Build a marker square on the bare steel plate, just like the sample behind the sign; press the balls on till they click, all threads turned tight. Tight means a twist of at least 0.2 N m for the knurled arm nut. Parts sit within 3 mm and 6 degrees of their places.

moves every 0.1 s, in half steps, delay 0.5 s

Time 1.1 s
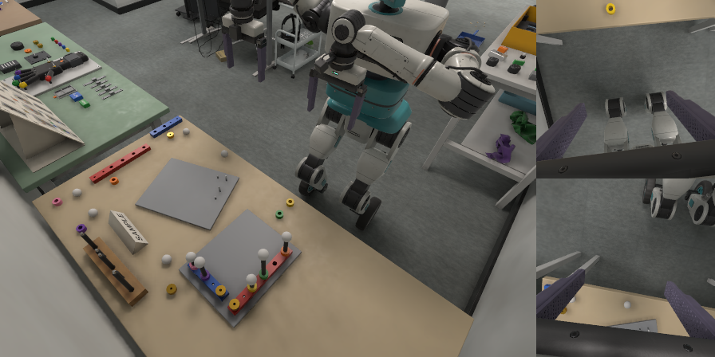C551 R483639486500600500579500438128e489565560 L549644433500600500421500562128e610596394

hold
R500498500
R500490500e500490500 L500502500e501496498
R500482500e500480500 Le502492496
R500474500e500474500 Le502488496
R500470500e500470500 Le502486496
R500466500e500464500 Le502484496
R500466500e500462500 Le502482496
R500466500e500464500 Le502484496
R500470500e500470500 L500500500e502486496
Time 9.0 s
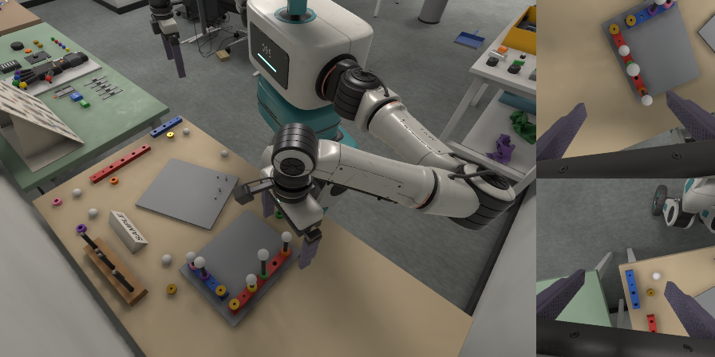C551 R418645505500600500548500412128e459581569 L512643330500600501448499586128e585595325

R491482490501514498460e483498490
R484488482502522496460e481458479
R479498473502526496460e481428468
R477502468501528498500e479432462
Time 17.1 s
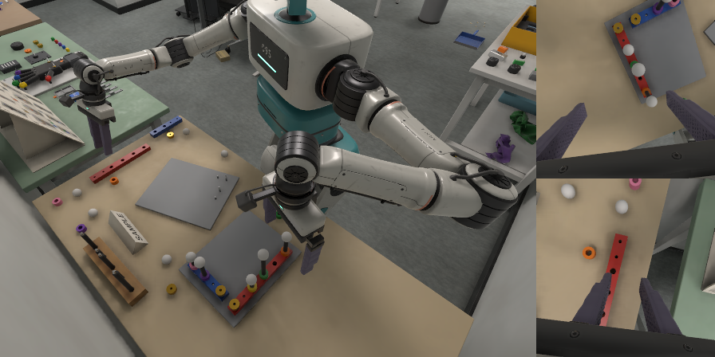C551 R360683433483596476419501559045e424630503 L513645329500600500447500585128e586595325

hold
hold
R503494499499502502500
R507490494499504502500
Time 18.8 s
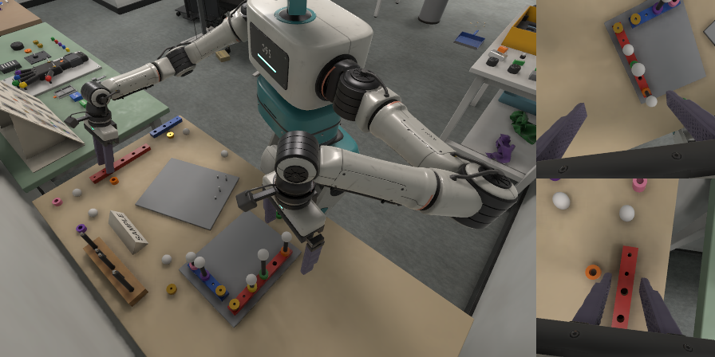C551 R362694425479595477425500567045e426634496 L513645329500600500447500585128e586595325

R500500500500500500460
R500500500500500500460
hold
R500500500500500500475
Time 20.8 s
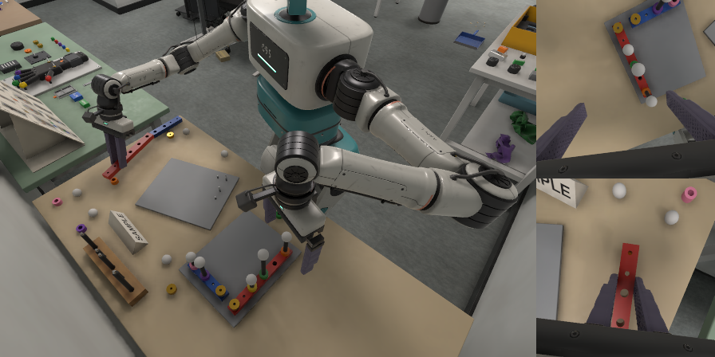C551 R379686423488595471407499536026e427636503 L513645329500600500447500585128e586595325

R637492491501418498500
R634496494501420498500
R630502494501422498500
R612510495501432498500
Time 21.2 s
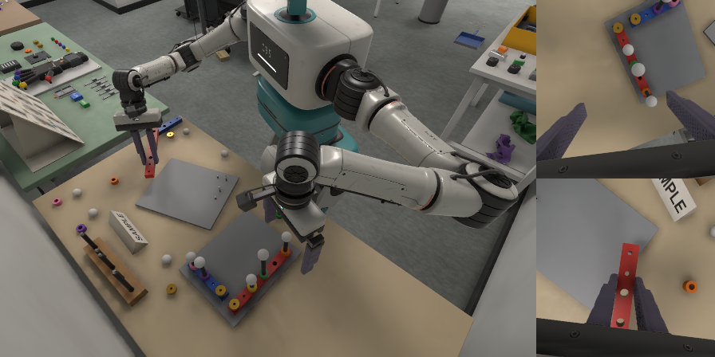C551 R409682421507595470403499476026e429638509 L513645329500600500447500585128e586595325

R589516497501446498500
R556520501500466500500
R529520500500482500500
R509512500
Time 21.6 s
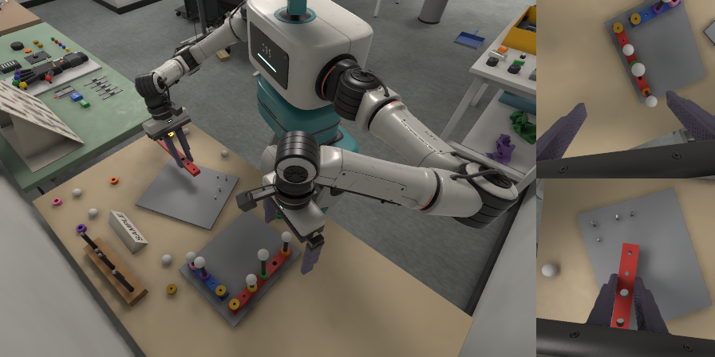C551 R439681419523595480434499425026e429639505 L513645329500600500447500585128e586595325

hold
hold
R500498500
R500500500
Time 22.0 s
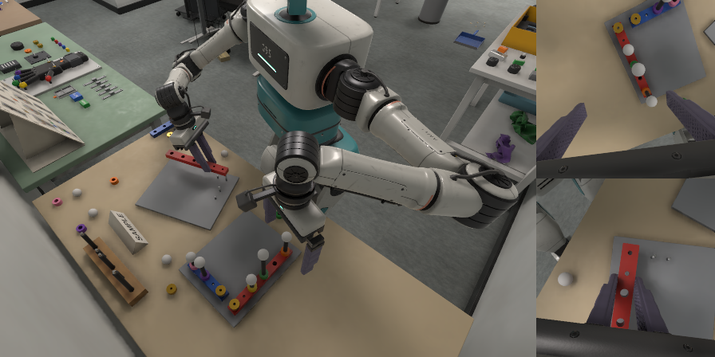C551 R455684418529595489465500406026e431641498 L513645329500600500447500585128e586595325

R500504500
R498510499e507508499
R498512499
R501512498
R502516501
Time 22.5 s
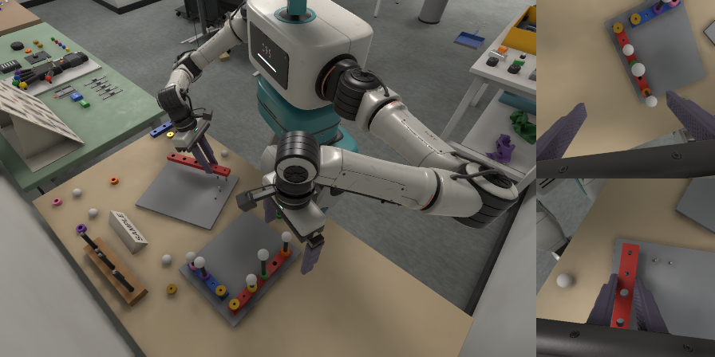C551 R456686418529595490466500406026e431641498 L513645329500600500447500585128e586595325

R500518500
R498516499
R500516500
R500518500
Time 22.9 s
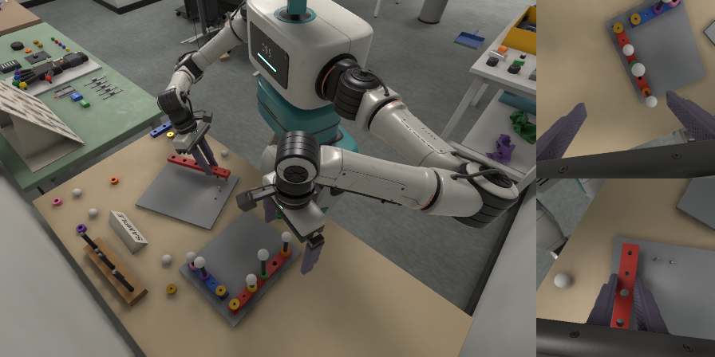C551 R456688418529595490466500406026e432643498 L513645329500600500447500585128e586595326

R500518500
R500512500
hold
hold
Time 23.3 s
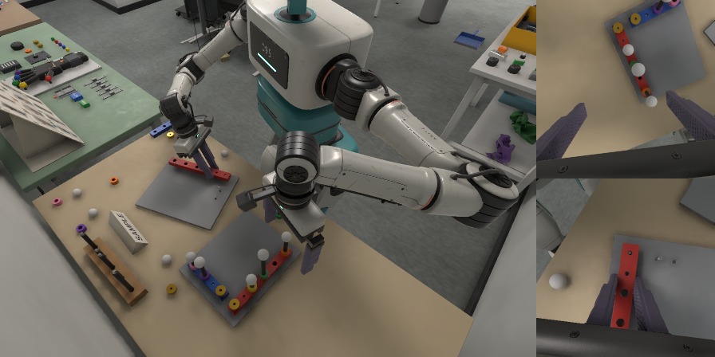C551 R456692418529595490466500406026e433644498 L513645329500600500447500585128e586595326

R499502502502500501511
hold
hold
hold
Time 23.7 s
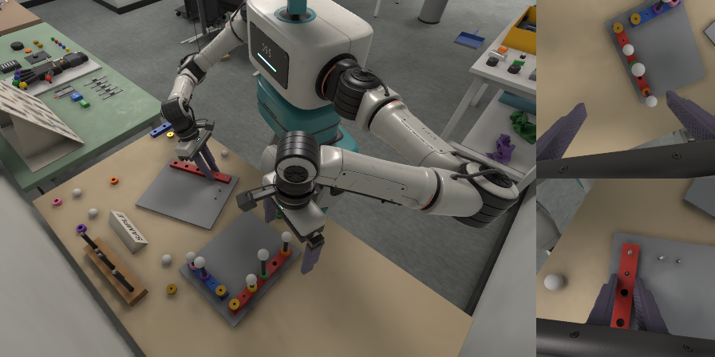C551 R456695418529595489466500406026e434645499 L513645329500600500447500585128e586595326

hold
hold
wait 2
R501486498
R500472500
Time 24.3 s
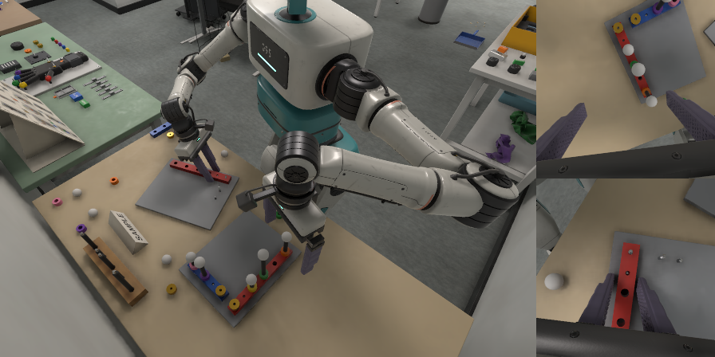C551 R456695418529595490466500406037e434645499 L513645329500600500447500585128e586595326

R494460508499508502500
R484454521501518503508
R465460544502536505500
R448470564504554506500
R438480582508566508500e506492595
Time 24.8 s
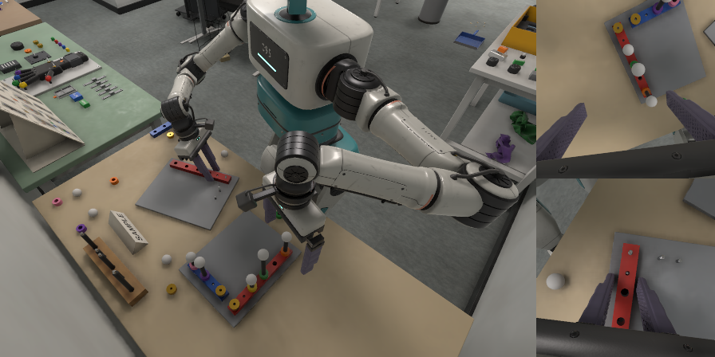C551 R456693418529595490466501406037e433644499 L513645329500600500447500585128e586595326

R432486590509572509500
R430490594510574507500
R430492594511574505500
R431498596512574503500
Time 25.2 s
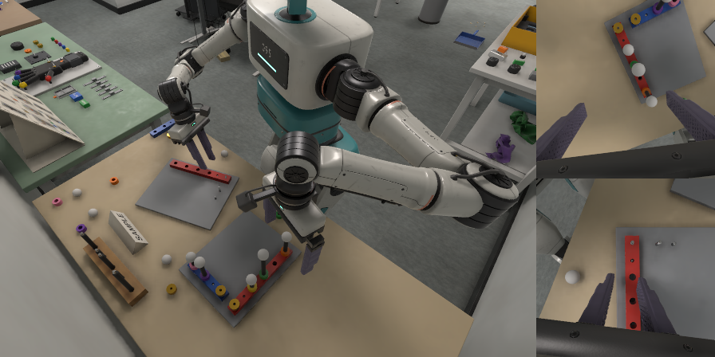C551 R450684425523596485447500415040e431641505 L513645329500600500447500585128e586595326

R431500596512574503500
R432504595513574501500
R434506595513574499500
R436510596514574498500
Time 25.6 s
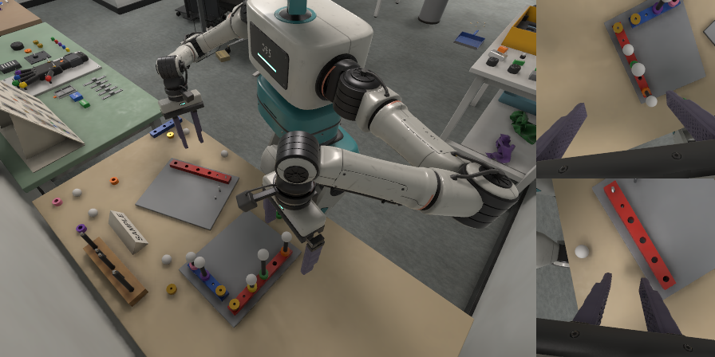C551 R435681445508598483410500456045e433638526 L513645329500600500447500585128e586595326

R439516593512570497500
R447522580510560498500
R459524563508548497500
R475522537505530498500
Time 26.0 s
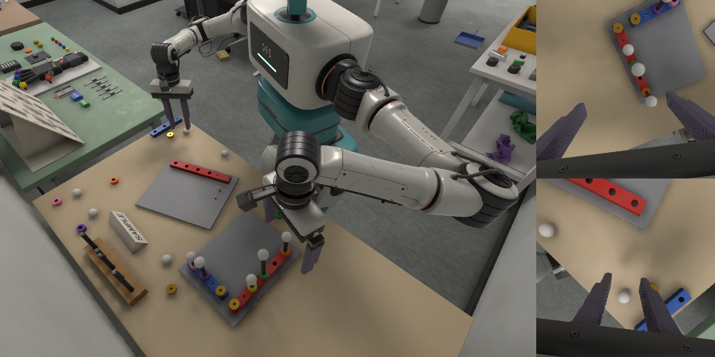C551 R420681467499599490401501512045e438630544 L513645329500600500447500585128e586595326

R487520519503514499500
R497512507
R499504502
hold
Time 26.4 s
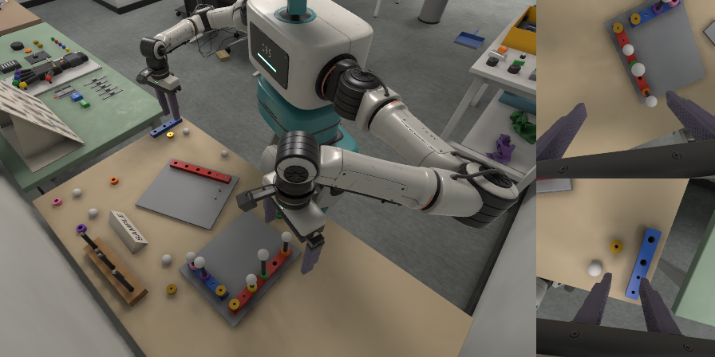C551 R408685486499600498419500558045e443623553 L513645329500600500447500585128e586595326

hold
hold
R503514499
R503528499
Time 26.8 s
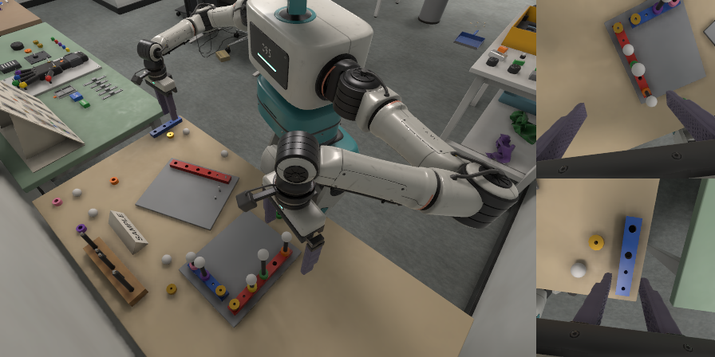C551 R405688490500600500425500566045e444622554 L513645329500600500447500585128e586595325

R500536500
R500534500
R502528501
R500518500
R498508499
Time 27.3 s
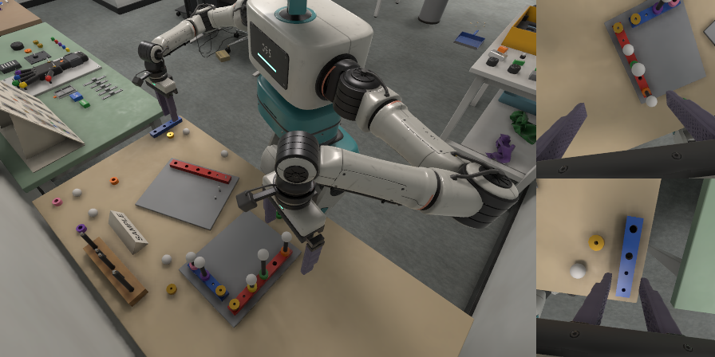C551 R406691490500600500425500566045e444623554 L513645329500600500447500585128e586595325

hold
hold
R500500500500500500460
R500500500500500500460
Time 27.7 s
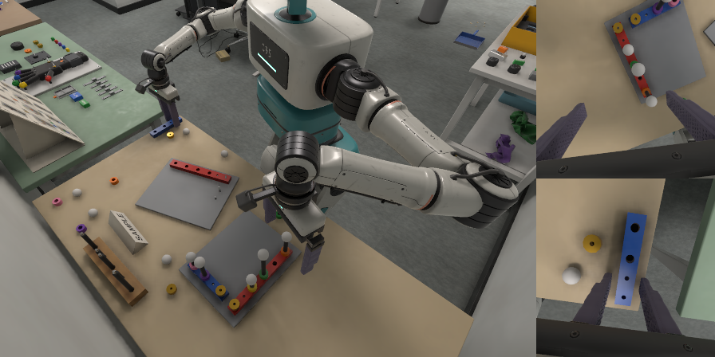C551 R406697490500600500425500566045e445625554 L513645329500600500447500585128e586595325

R500500500500500500460
R500500500500500500468
hold
hold
hold
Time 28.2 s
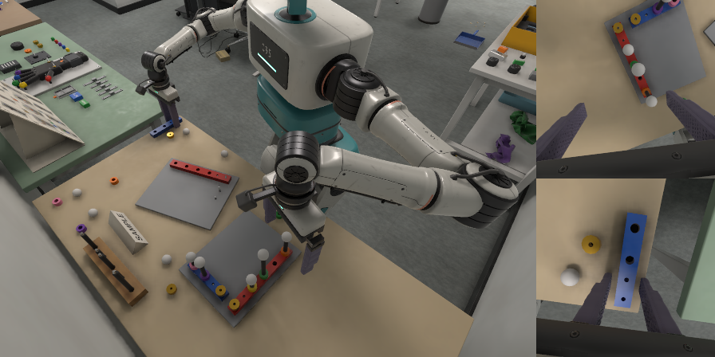C551 R405698490500600500425500566043e445625554 L513645329500600500447500585128e586595326

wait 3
R500486500
R502470496
R508456486500498500500
R518452469500496500500
R535454441500494500500
R550460417500490500500
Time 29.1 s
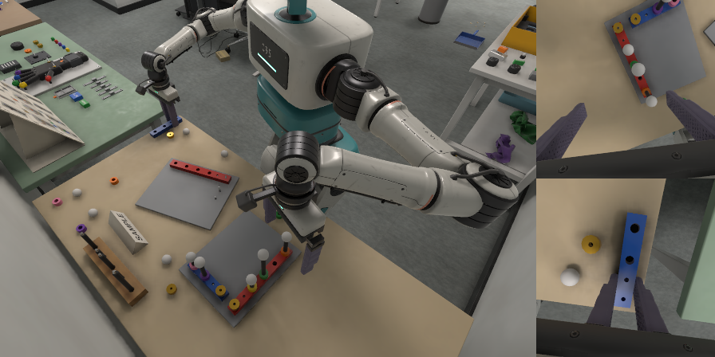C551 R406698490500600500425500566025e445626554 L513645329500600500447500585128e586595326

R558468403500488500500
R560474398500488500500e454518421
R564480395498488499500e445490417
R564484395499488497500e445476412
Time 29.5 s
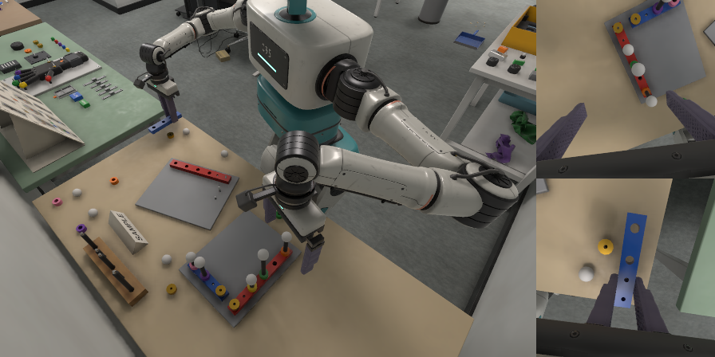C551 R408688485500600500424500565025e443625552 L513645329500600500447500585128e586595325

R564488395499488497500e449468403
R564490395498488499500e459474395
R565492393498486499500e469476388
R565494393498486499500e482482383
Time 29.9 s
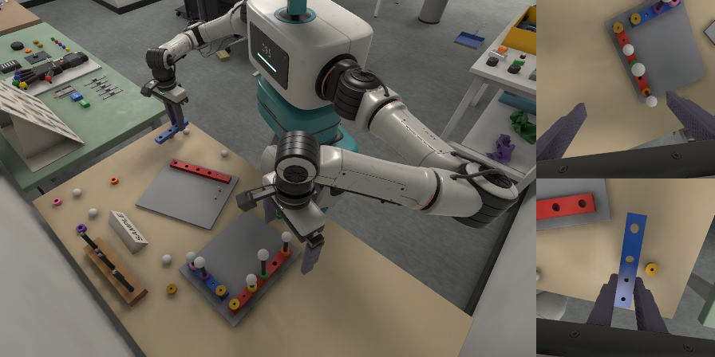C551 R421682463499600501418499558025e435631537 L513645329500600500447500585128e586595325

R562498394498488499500e500496382
R564502395498488499500e508488383
R564506395498488499500e515484386
R560512400497488501500
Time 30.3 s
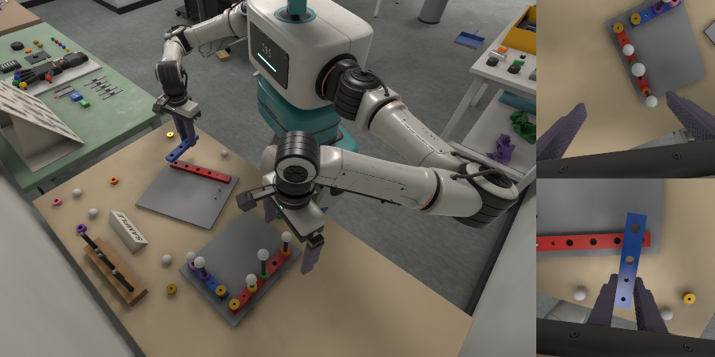C551 R434679442500600501414500551025e424626515 L513645329500600500447500585128e586595325

R551520413498490499500
R539524432498492499500
R525526458
R511522481497496501500
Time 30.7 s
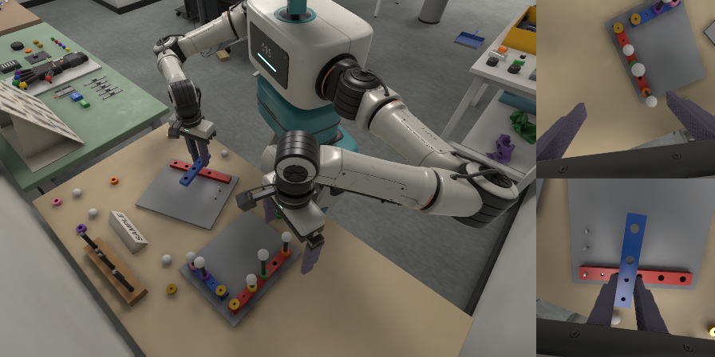C551 R450679416500600501409500541025e422622488 L513645329500600500447500585128e586595325

R502512495
R500504500498500499500
hold
hold
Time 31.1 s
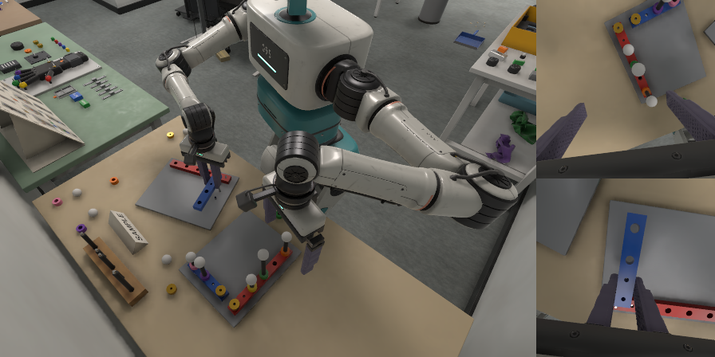C551 R460684399500600502406500534025e429622467 L513645329500600500447500585128e586595325

R501504498
R501510498
R500510500
R499510502
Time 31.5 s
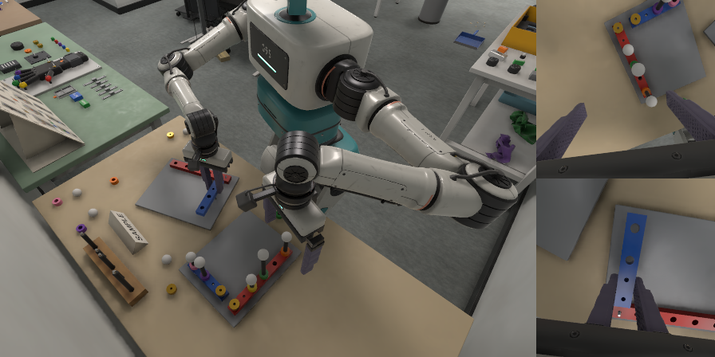C551 R461686397500600500406500533025e431624466 L513645329500600500447500585128e586595325

R499510502
R501510503
R502510501
R500514500
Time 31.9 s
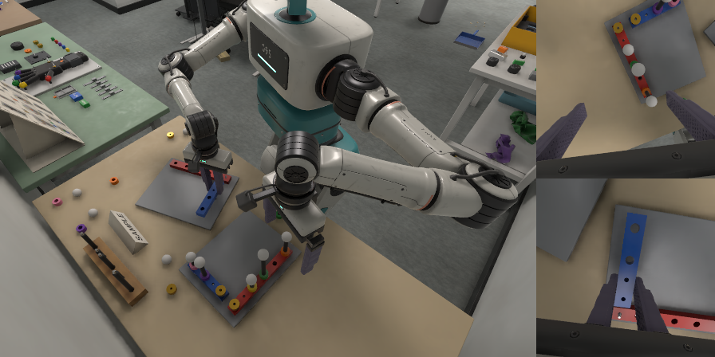C551 R461688397500600501406500533025e431624466 L513645329500600500447500585128e586595325

R500516500
R500516500
R500518500
R500520500
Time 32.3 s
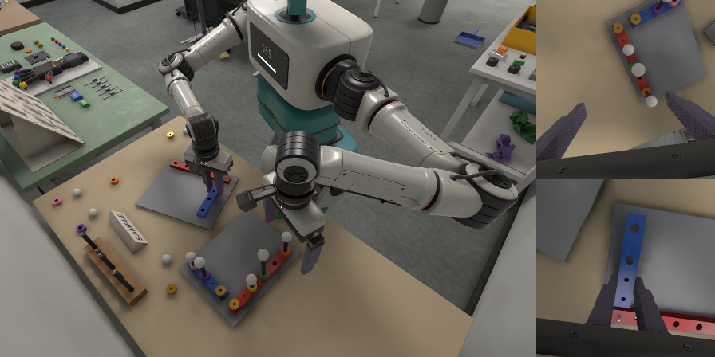C551 R461690397500600500406500533025e431625466 L513645329500600500447500585128e586595325

R500512500
hold
hold
R500502500500500500512
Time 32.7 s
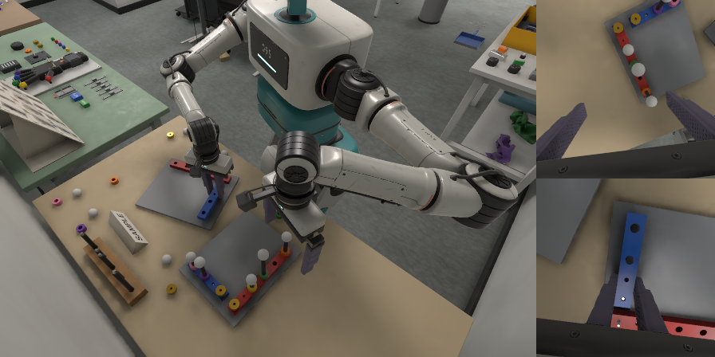C551 R461694397500600500406500533025e432627466 L513645329500600500447500585128e586595325

hold
hold
hold
hold
hold
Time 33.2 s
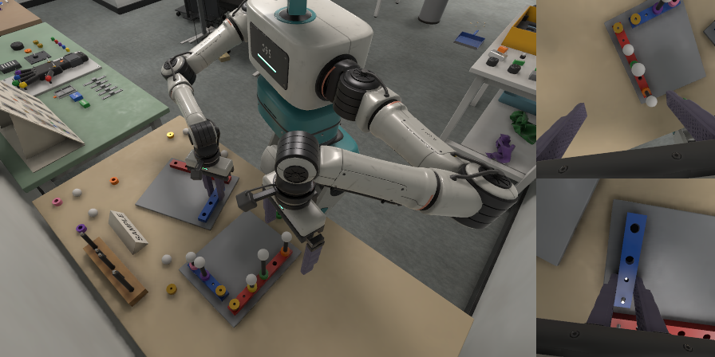C551 R461696397500600500406500533025e432628467 L513645329500600500447500585128e586595325

R500484500
R499468502
R496454505500498500500
R491446511500494500508
R473452536500480500500
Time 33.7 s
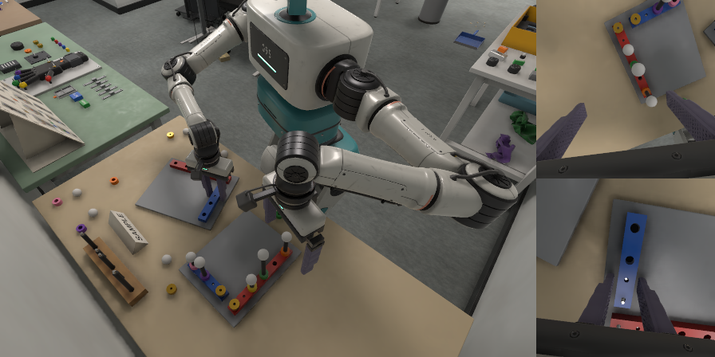C551 R461696397500600500406500533037e432628467 L513645329500600500447500585128e586595325

R455464563500466500500
R439474584500454500500
R430482594501446498500
R428490599503444499500
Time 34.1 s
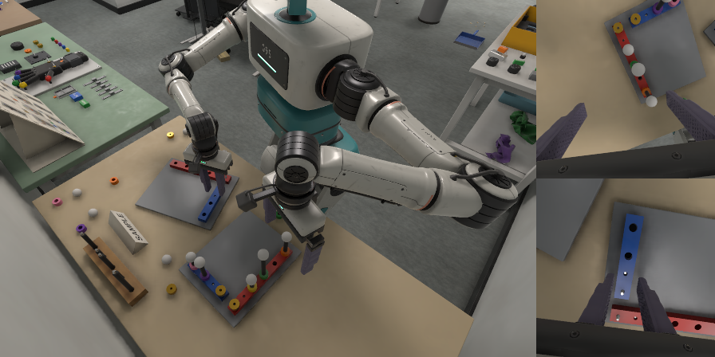C551 R460690398500600500405500533037e431625467 L513645329500600500447500585128e586595325

R426494603502444501500
R426498603500442500500
R426502603501442498500
R425506600503444499500
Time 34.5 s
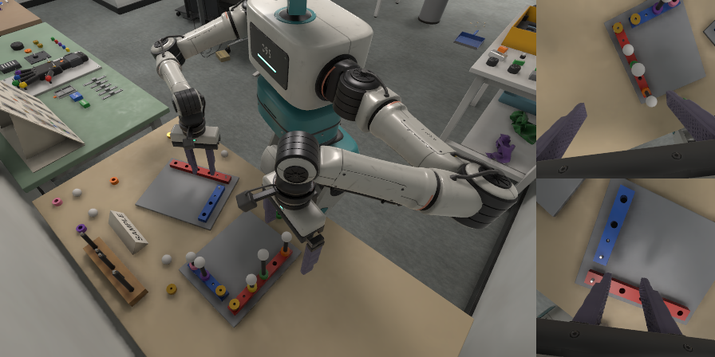C551 R449680413500600499400500504045e423619480 L513645329500600500447500585128e586595325

R425508600502444501500
R428514599502442501500
R431520596502444501500
R440524583502452501500
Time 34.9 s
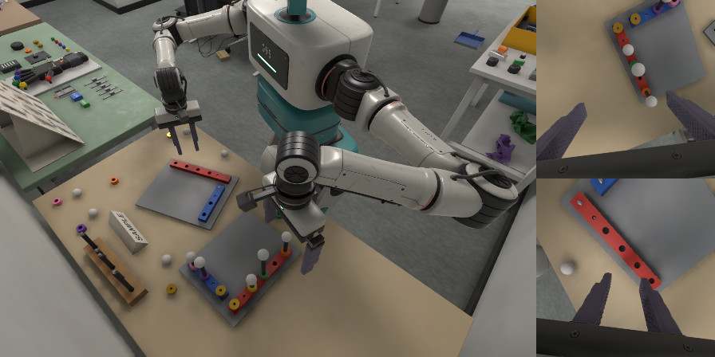C551 R433679436500600499408500461045e419614507 L513645329500600500447500585128e586595326

R451528566500464500500
R471526542500478500500
R487522520502488501500
R493512506
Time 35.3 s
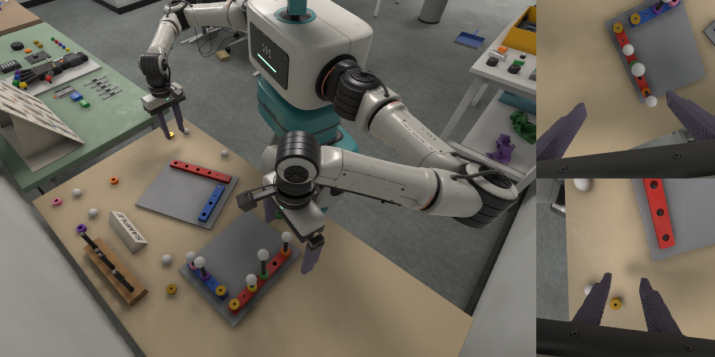C551 R417682458501600500433500426045e424610530 L513645329500600500447500585128e586595326

R498504499
hold
hold
hold
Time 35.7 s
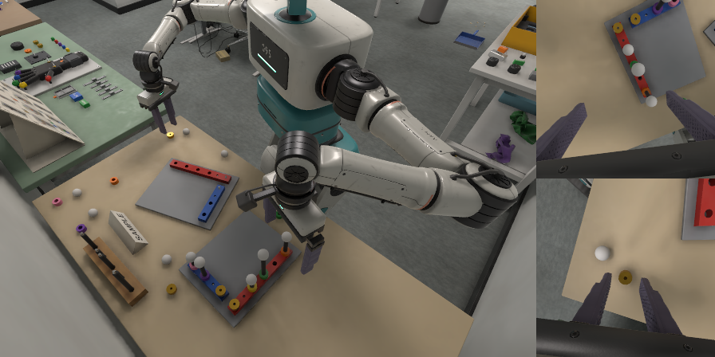C551 R408687470501600500452500412045e429609542 L513645329500600500447500585128e586595325

hold
R500514500
R500528500
R500536500
R500536500
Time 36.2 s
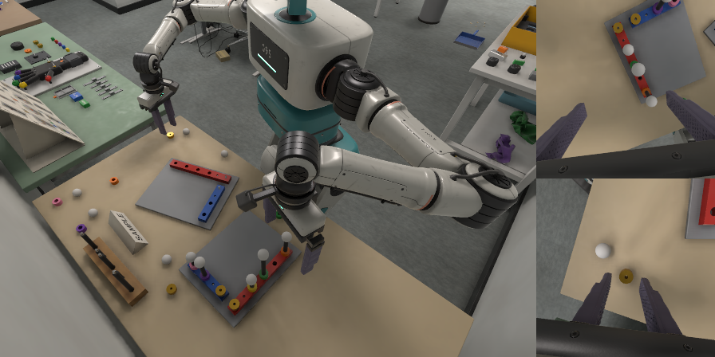C551 R407688471500600500453500412045e429610541 L513645329500600500447500585128e586595325

R500528500
R500518500
hold
R500502500
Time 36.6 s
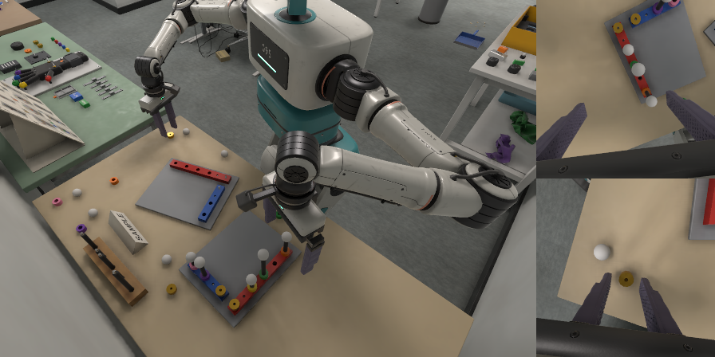C551 R407693471501600500453501412045e429611541 L513645329500600500447500585128e586595325

R500500500500500500475
hold
hold
hold
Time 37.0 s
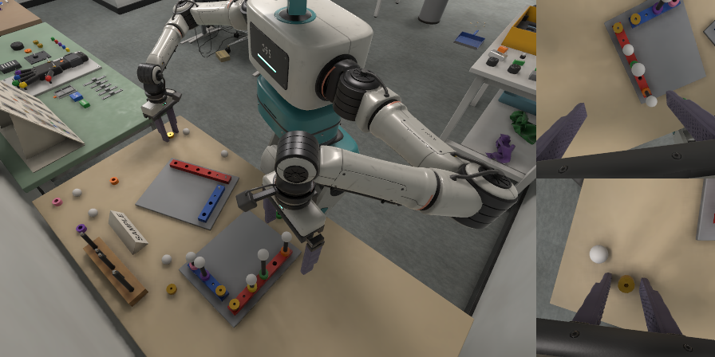C551 R407698471501600500453501412045e429613540 L513645329500600500447500585128e586595325

hold
hold
R500500500500500500496
hold
hold
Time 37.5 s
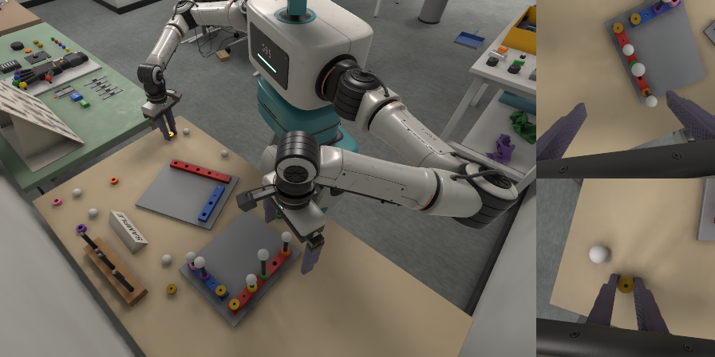C551 R407698471500600500453501412026e429613540 L513645329500600500447500585128e586595325

R501488498500498500500
R505474493500494500500
R519462478500480500500
R534458458500462500500
R550462437500444500500
R563468423500430500500e471496441
R569474419500424500500e470496430
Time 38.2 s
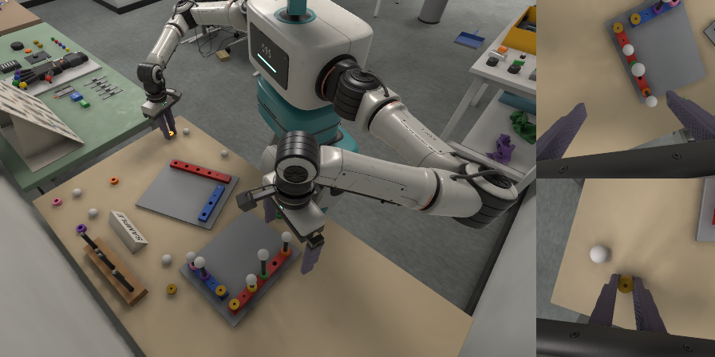C551 R408696470500600500454501411023e429613540 L513645329500600500447500585128e586595325

R568478416501424498500
R568482416499426497500
R567484418498426499500
R569486419500424500500
